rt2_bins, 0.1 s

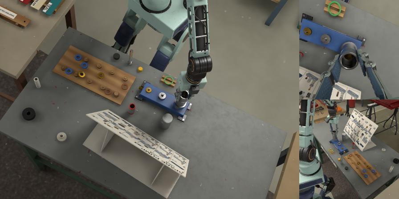R 298 392 142, -1 -1 -100, -78 62 1, 40. Base. Camera 978 559 1495, -38 -18 -91, -64 75 12

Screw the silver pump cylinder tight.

0 128 128 127 128 128 83 197 128 128 128
